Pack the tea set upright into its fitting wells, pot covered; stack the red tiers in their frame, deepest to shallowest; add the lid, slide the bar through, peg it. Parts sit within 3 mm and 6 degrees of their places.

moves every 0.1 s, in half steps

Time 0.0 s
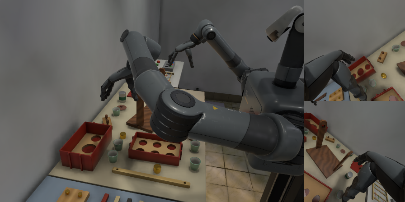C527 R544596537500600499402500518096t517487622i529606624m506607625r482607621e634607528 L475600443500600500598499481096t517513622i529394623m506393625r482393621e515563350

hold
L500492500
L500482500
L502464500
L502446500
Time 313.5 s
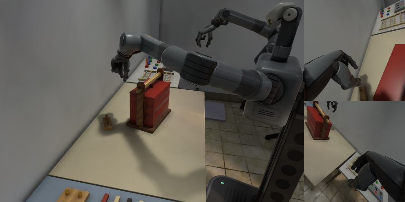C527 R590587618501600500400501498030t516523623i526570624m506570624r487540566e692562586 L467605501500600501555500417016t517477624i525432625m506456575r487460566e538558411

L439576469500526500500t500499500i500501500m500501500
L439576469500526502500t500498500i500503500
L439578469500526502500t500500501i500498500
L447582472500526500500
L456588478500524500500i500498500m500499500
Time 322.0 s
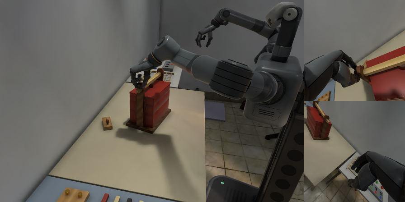C527 R590587618501600500400501498030t516523623i526570624m506570624r487540566e692562586 L490602476495600503598506482005t517468623i525439625m506455563r486457556e554555385

hold
L500498498i500497500m500501505r500502504
L502488498t500501500m500500506r500503506
L502474500t500501500i500499500m500500506r500502507
L492456501500504500500t500505500i500496500m500500506r500501506
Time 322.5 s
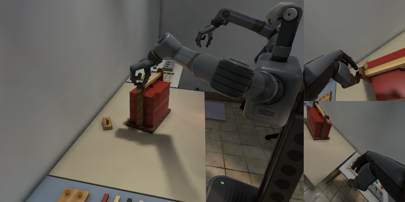C527 R590587618501600500400501498030t516523623i526570624m506570624r487540566e692562586 L490598475495600503598506482009t516471623i525436625m506455570r487459563e555555385

L478442504500512498500m500501505r500500505
L456448506500522498500m500501504
L434466506500530500500
L422484507498532500500
L418496507498534498500e475494536
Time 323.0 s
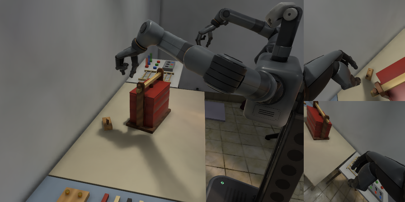C527 R590586618501600500400501498030t516523623i526570624m506570624r487540566e692562586 L477588477496600503592504461014t516475623i525432625m506456574r487459566e551553389

L422506509500536498500
L430512508500534500500
L440528505500534500500
L452544504500534500500
L466560503498534502500
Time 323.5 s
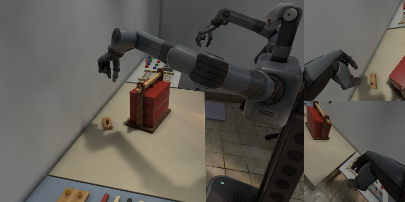C527 R590587618501600500400501498030t516523623i526570624m506570624r487540566e692562586 L458596479499600503572502431014t516475623i525432625m506456574r487459567e543556400

L476572502498534502500
L482576502500534500500
L484578501500534500500
L484580501498534500500e478532528
L484582501498534500500
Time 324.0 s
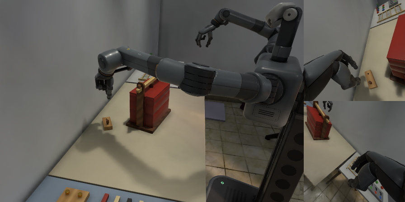C527 R590586618501600500400501498030t516523623i526570624m506570624r487540566e692562586 L454615480500600502549501413014t516475623i525432625m506456574r487459567e537565406

L488582501498532500500
L490584501498528500500
L492584501500518500500
L494586501500508500500
L498568498e495526510
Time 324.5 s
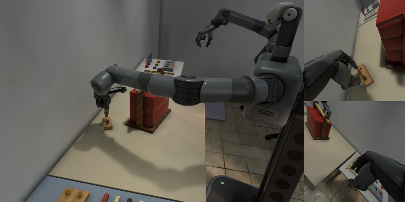C527 R590587618501600500400501498030t516523623i526570624m506570624r487540566e692562586 L451641480501600501529500404014t516475623i525432625m506456574r487459567e532578414

L500546500e501512506
L500522500
hold
hold
hold
hold
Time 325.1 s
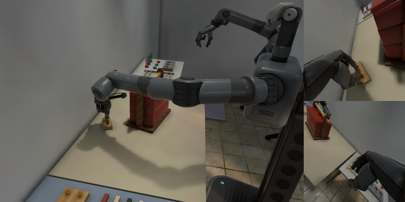C527 R590587618501600500400501498030t516523623i526570624m506570624r487540566e692562586 L451646480500600501529501404014t516475623i525432625m506456574r487459567e532580415

L500512500
L500526500t501497500i500504500
L500532498t500495500i499506500
L500526498500498500500i499506500
L500516500t500496500i499506499
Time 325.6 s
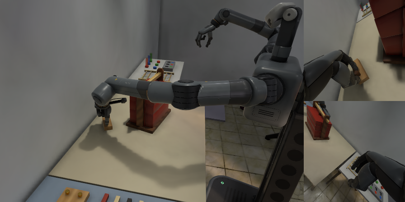C527 R590587618501600500400501498030t516523623i526570624m506570624r487540566e692562586 L451652480500600501530501405007t517470623i525438625m506456574r487459567e532582416

Lt500497500i499506499
Lt500497500i499505500
Lt500496500i500504500
Lt501498499i500501499
Lt501495498i500505497m500500498r500500498
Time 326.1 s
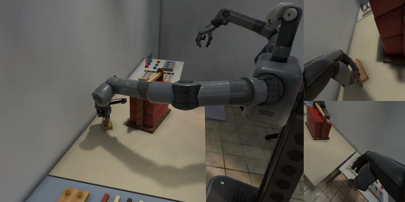C527 R590587618501600500400501498030t516523623i526570624m506570624r487540566e692562586 L451652480500600501530501405002t517468623i524442625m506456574r487459566e532583416

Lt501491497i499509496m500500497r500500497
Lm500500497
L500496500m500500497r500500497
L500484500m500500497r500500497
L502466500t502491498m500500497
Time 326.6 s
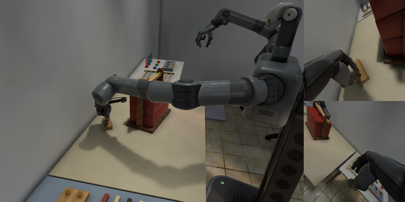C527 R590587618501600499400501498030t516523623i526570624m506570624r487540566e692562586 L451650480500600501530501405001t516467623i524443624m506456569r487459562e532582416

L506440503m500500497r500500497
L511418509500498500500e507454485
L524410520500486500500t503492498m500500497r500499497
L539410529500476500500
L547416534500472500500
